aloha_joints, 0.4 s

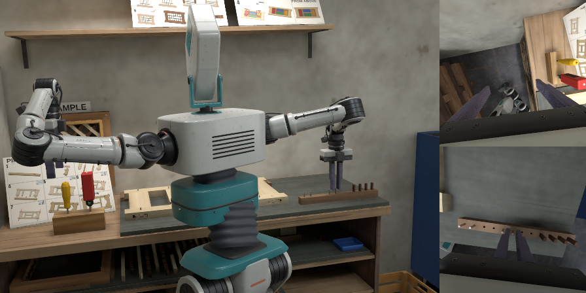R joints 72 136 -96 99 -80 70 -14, 58 -666 79, 0 0 -100, -43 -90 0, 18. L joints 150 81 -119 110 -70 115 -87, 331 419 306, 0 0 -100, 88 -47 0, 128. Torso joints 333. Base. Camera -1072 835 620, 78 -60 -19, -62 -79 -4
[2.626, 1.412, -2.083, 1.927, -1.225, 2.008, -1.512, 1.00, 1.262, 2.367, -1.682, 1.728, -1.393, 1.217, -0.238, 0.14, 0.333, 0.000, 0.000, 0.000]

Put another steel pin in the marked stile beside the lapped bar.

[2.626, 1.412, -2.083, 1.927, -1.225, 2.008, -1.512, 1.00, 1.262, 2.364, -1.689, 1.727, -1.395, 1.211, -0.237, 0.00, 0.333, 0.000, 0.000, 0.000]
